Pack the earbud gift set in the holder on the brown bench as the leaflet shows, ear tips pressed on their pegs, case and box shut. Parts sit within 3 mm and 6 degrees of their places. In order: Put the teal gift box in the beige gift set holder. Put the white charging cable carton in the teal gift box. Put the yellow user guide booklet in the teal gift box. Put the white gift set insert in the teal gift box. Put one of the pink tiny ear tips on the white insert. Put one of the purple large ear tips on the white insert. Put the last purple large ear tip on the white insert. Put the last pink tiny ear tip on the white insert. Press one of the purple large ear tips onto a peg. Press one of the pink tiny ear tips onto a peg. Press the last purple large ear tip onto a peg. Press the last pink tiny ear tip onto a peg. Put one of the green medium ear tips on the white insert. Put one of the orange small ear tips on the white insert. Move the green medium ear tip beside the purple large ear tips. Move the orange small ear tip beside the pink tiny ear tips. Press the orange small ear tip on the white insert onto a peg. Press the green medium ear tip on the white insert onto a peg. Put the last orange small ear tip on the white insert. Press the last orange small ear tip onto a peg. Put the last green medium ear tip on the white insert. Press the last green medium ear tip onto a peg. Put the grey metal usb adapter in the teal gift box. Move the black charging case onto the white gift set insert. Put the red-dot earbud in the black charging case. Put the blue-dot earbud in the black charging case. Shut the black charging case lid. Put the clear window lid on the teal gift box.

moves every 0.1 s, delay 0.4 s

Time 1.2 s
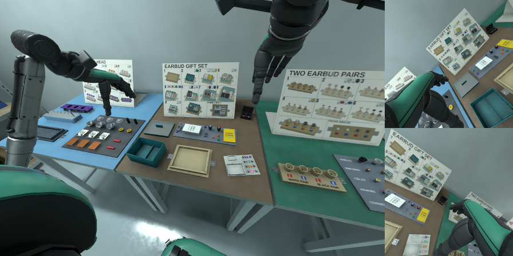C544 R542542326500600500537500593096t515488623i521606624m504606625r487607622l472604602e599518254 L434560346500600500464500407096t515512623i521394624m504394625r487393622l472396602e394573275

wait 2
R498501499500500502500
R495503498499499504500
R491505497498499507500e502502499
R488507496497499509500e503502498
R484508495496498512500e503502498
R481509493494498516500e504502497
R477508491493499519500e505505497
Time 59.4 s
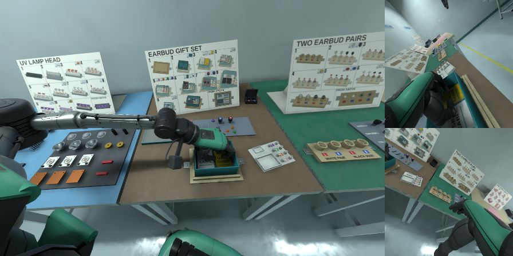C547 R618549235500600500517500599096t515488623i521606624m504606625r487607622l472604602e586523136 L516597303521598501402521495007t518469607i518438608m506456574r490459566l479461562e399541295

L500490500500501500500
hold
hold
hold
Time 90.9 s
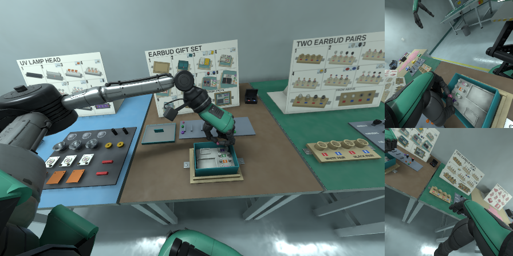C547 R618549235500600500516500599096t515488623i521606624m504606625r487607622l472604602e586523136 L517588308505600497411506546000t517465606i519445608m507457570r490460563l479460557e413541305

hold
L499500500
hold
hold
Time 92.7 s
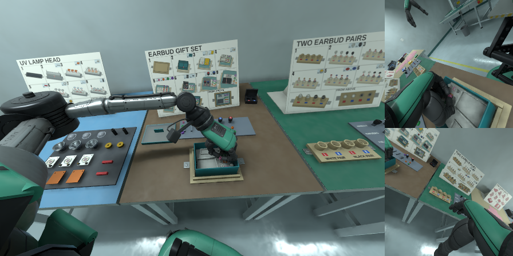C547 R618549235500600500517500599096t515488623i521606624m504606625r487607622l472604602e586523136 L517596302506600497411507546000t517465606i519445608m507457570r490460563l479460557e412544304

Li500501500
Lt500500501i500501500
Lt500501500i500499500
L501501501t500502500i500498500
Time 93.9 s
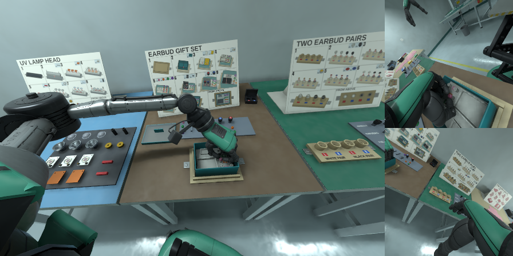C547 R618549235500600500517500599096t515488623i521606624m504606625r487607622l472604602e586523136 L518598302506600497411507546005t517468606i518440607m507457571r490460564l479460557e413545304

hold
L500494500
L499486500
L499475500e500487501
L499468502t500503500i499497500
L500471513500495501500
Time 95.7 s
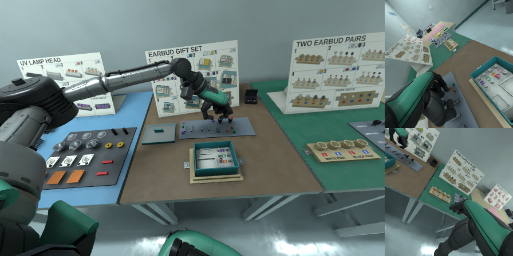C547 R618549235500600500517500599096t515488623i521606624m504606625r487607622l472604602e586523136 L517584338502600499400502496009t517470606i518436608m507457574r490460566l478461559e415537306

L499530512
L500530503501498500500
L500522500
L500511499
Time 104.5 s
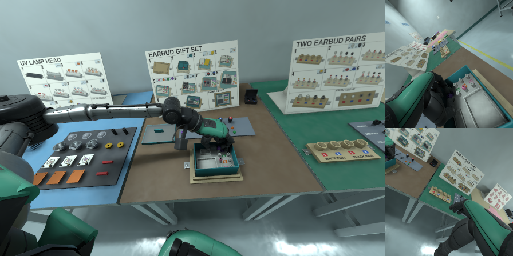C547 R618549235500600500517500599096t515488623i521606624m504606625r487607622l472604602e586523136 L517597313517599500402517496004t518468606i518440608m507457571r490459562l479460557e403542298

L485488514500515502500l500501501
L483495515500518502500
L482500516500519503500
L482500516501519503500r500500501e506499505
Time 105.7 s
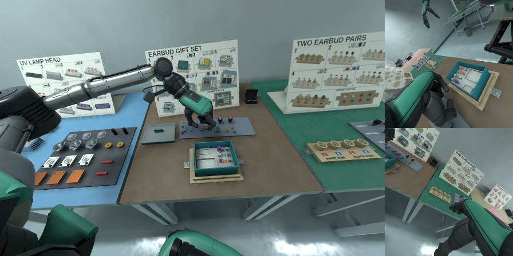C547 R618549235500600500517500599096t515488623i521606624m504606625r487607622l472604602e586523136 L501583325508600495412509547009t517471606i518436608m507457574r490459566l478461559e406539300

L481500515502519502500e514495508
L482501515502519503500
L483506514503518502500
L484514512503516502500
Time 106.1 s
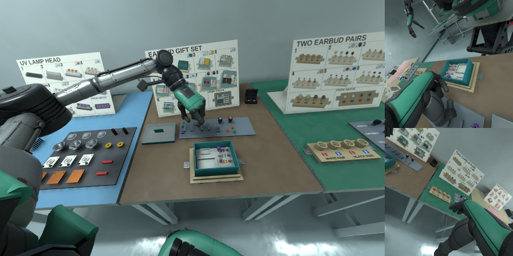C547 R618549235500600500517500599096t515488623i521606624m504606625r487607622l472604602e586523136 L493583331504600496428506569009t517471606i518436608m507457574r490459566l478461559e411540303

L489524509502511501500
L495530504501505501500
L498528501
L499520500
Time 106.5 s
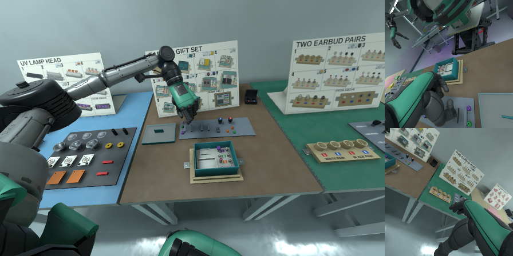C547 R618549235500600500517500599096t515488623i521606624m504606625r487607622l472604602e586523136 L486584338501600498449502586009t517471606i518436608m507457574r490459566l478461559e416539306

L500511500
hold
hold
hold
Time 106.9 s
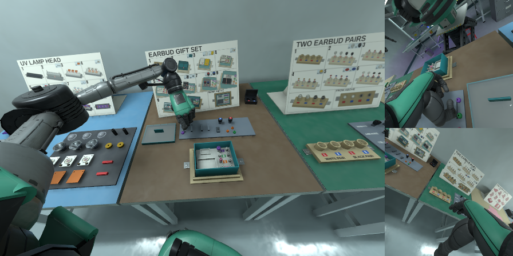C547 R618549235500600500517500599096t515488623i521606624m504606625r487607622l472604602e586523136 L483596340500600500457500590009t517471606i518436608m507457574r490459566l478461559e418543307

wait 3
L499506500
L499512501
L499516501
L499516500e502502501
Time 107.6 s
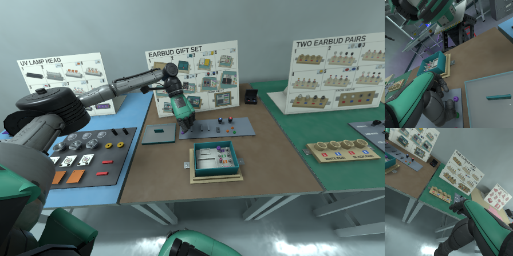C547 R618549235500600500517500599096t515488623i521606624m504606625r487607622l472604602e586523136 L483598340500600500457500590009t517471606i518436608m507457574r490459566l478461559e418544307

L500514500
L500511500
L500507500
hold
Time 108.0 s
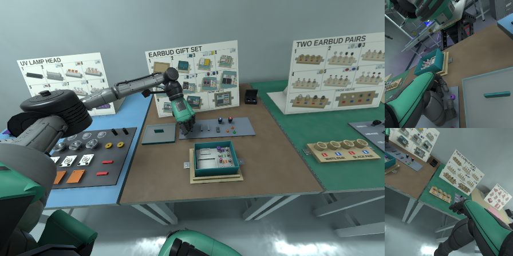C547 R618549235500600500517500599096t515488623i521606624m504606625r487607622l472604602e586523136 L482604340500600500457500590009t517471606i518436608m507457574r490459566l478461559e419545307

hold
hold
L499501500
L499502500i500500501
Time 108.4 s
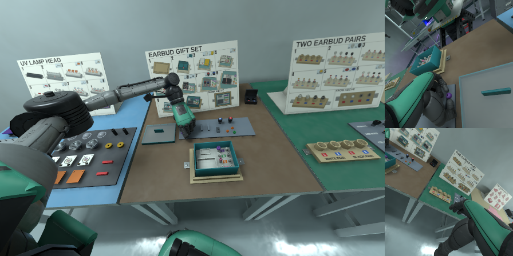C547 R618549235500600500517500599096t515488623i521606624m504606625r487607622l472604602e586523136 L482607341500600500457500590009t517471606i518436607m507457574r490459566l478461559e419546307

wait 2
L500500500
L500499500t500497501i500502501
Lt500495500i500505500
hold
Li501505500
Lt500498500i501505500
Lt500502500i500501500
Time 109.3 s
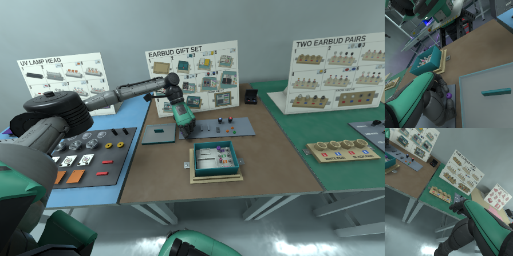C547 R618549235500600500517500599096t515488623i521606624m504606625r487607622l472604602e586523136 L482606341500600500457500590007t517469607i518437608m507457574r490459566l478461559e419546307

Li500500499m500500499r500500498l501500499
L500500500t500500499i500502499m500500498l501500498
Lt500498499r500500497
Lm500500498
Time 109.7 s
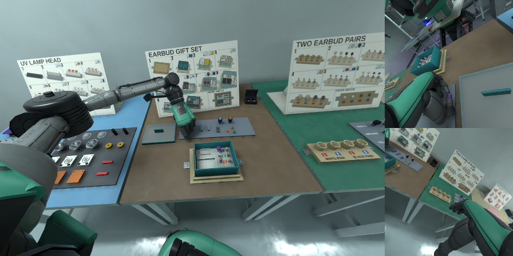C547 R618549235500600500517500599096t515488623i521606624m504606625r487607622l472604602e586523136 L482606341500600500457500590002t517467607i519442608m507457574r490459566l478461559e419546307

Ll500499499
L500499500
L500494500
L500488500
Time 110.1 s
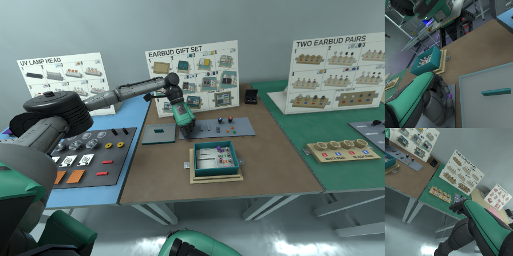C547 R618549235500600500517500599096t515488623i521606624m504606625r487607622l472604602e586523136 L482606341500600500457500590002t517467606i518443608m507457572r490460564l479461557e419546307

L500478500
L500470499
L503461497500499500500
L507459494499497500500e496485500
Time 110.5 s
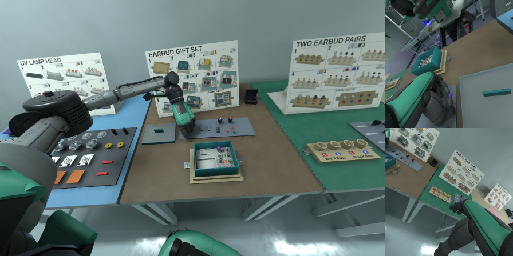C547 R618549235500600500517500599096t515488623i521606624m504606625r487607622l472604602e586523136 L482604340500600500457500590002t517466606i518442608m507457571r490459563l479460557e419545307

L518469484499491500500e494489498
L528485474498485500500e491496496
L534495467498481499500e490500495
L535499465498480498500e490502495
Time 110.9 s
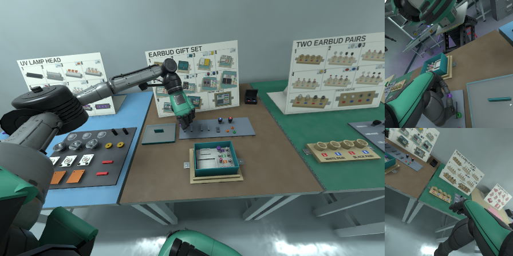C547 R618549235500600500517500599096t515488623i521606624m504606625r487607622l472604602e586523136 L484590339500600500456500590002t517466606i518442608m507457571r490459563l479460557e417540307

L536500465498480498500e493501496
L536500465498480498500
L535500466498480498500
L533500468498482497500
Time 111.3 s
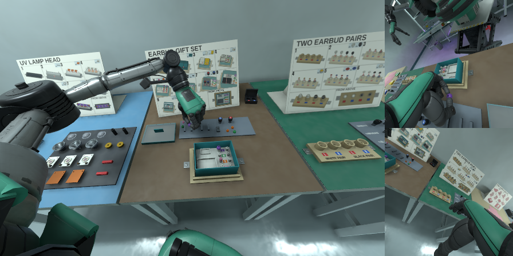C547 R618549235500600500516500599096t515488623i521606624m504606625r487607622l472604602e586523136 L494585329501600499438502579002t517466606i518442608m507457571r490459563l479460557e414539305

L528502472499485497500
L522504478499488498500
L514510487499492499500
L506513494500496499500e501501500
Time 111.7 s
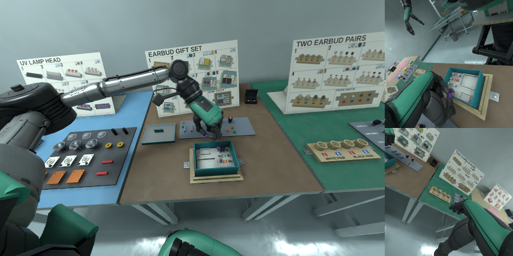C547 R618549235500600500517500599096t515488623i521606624m504606625r487607622l472604602e586523136 L511586314504600497418505557002t517466606i518442608m507457571r490459563l479460557e412540304

L501510498
L500504500
hold
hold
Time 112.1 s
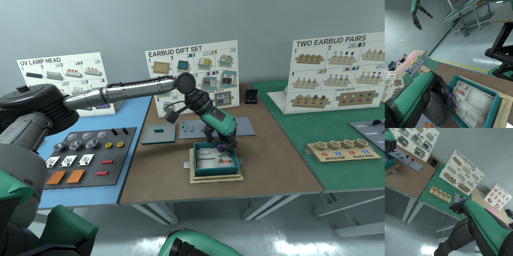C547 R618549235500600500517500599096t515488623i521606624m504606625r487607622l472604602e586523136 L517589307505600496412507546002t517466606i518442608m507457571r490459563l479460557e413541305

hold
hold
hold
L499505499
L499510498
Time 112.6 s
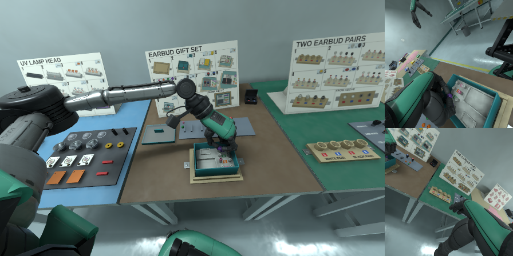C547 R618549235500600500517500599096t515488623i521606624m504606625r487607622l472604602e586523136 L517590307506600497411507546002t517466606i518442608m507457571r490459563l479460557e413541305

L499514498
L499513499
L500510500
L501506500
L502503500
L502503500
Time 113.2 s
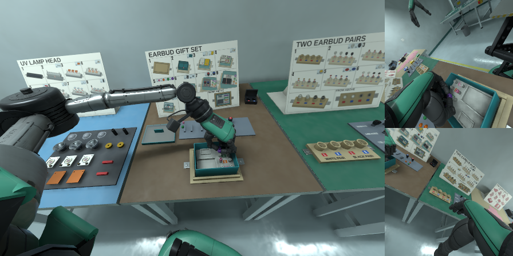C547 R618549235500600500517500599096t515488623i521606624m504606625r487607622l472604602e586523136 L517594307506600497411507546002t517466606i518442608m507457571r490459563l479460557e413542304

hold
L500501500
hold
hold
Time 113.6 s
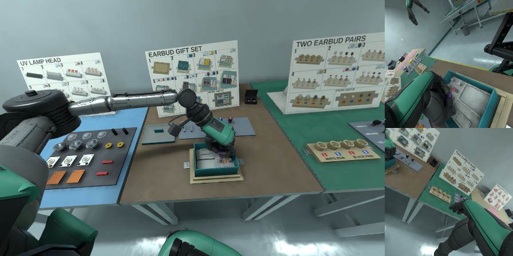C547 R618549235500600500517500599096t515488623i521606624m504606625r487607622l472604602e586523136 L517597307506600497412507546002t517466606i518442608m507457571r490459563l479460557e414544305

hold
hold
Li500501500
Lt500501500i500499500
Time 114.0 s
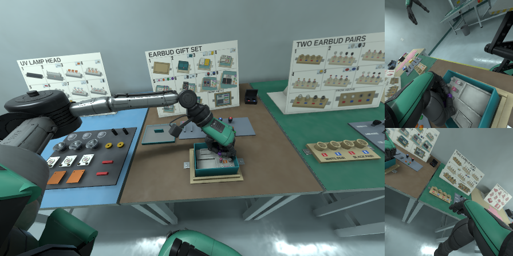C547 R618549235500600500517500599096t515488623i521606624m504606625r487607622l472604602e586523136 L517598307506600497412507546002t517466606i518442608m507457571r490459563l479460557e414544305

Lt500502500i500498500
Lt500503501i500497500
Lt500502500i500498500
Lt500499500i499498500m500500501r500500501l500500501
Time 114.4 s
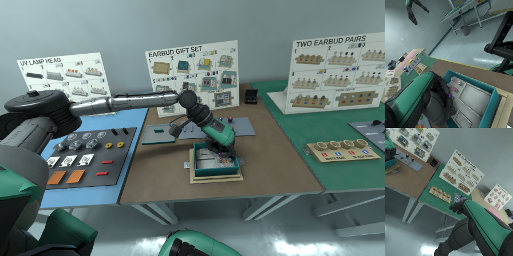C547 R618549235500600500517500599096t515488623i521606624m504606625r487607622l472604602e586523136 L517598307506600497412507546002t517466606i518442608m507457571r490459563l479460557e414544305

Lt500499500m500500502r500500502l500500502
hold
Lm499500502r500500502
Ll500501501
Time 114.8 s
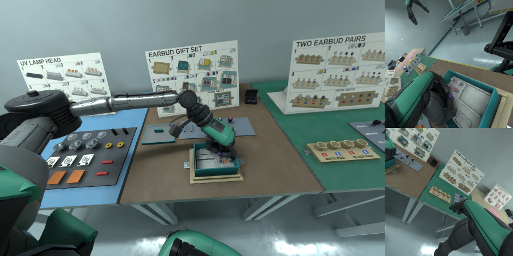C547 R618549235500600500517500599096t515488623i521606624m504606625r487607622l472604602e586523136 L517598307506600497412507546005t517468606i518439608m507457571r490459563l478460557e414544305

L500497500
L500492500
L499483500
L499474500l501500500
L495471506
L489473517500501501500e496488499
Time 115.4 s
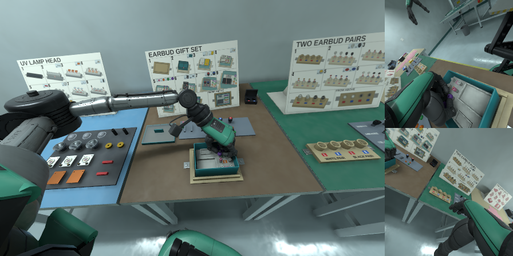C547 R618549235500600500517500599096t515488623i521606624m504606625r487607622l472604602e586523136 L517597307506600497412507546006t517468607i518438608m506457574r490460566l478461559e413543305

L480481529500502501500
L474491538501503501500
L470498544501504502500
L468500545501504502500
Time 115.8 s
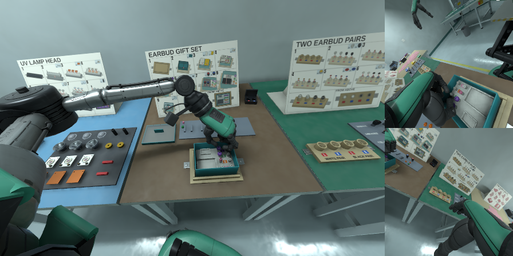C547 R618549235500600500517500599096t515488623i521606624m504606625r487607622l472604602e586523136 L516587309506600497412507546006t517468607i518438608m506457574r490460566l479461559e413541304

L469500545501504502500e501498501
L469501545501503502500e504497503
L469500546501503502500e508497505
L468500545501503502500
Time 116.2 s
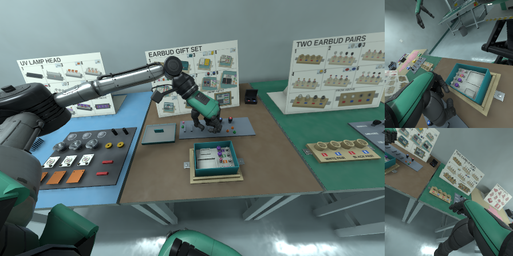C547 R618549235500600500517500599096t515488623i521606624m504606625r487607622l472604602e586523136 L505583324504600498414505550006t517468607i518438608m506457574r490460566l479461559e410539303

L470504542502503502500
L474513537502503502500
L481522527501503502500
L490529515
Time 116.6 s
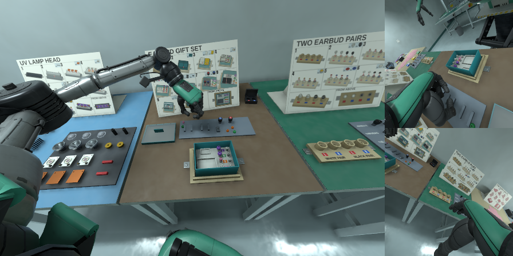C547 R618549235500600500517500599096t515488623i521606624m504606625r487607622l472604602e586523136 L490583345502600498416503555006t517468607i518438608m506457574r490460566l479461559e412538304

L497529506
L499524501
L500514499
L500506499
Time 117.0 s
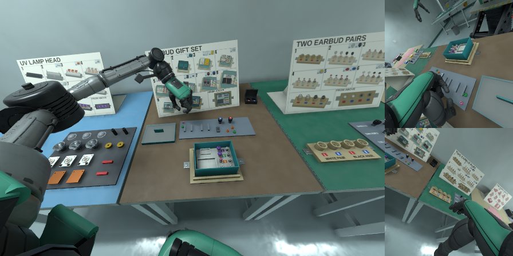C547 R618549235500600500517500599096t515488623i521606624m504606625r487607622l472604602e586523136 L482591356501600499418501558006t517468607i518438608m506457574r490460566l479461559e417541307

hold
hold
hold
hold
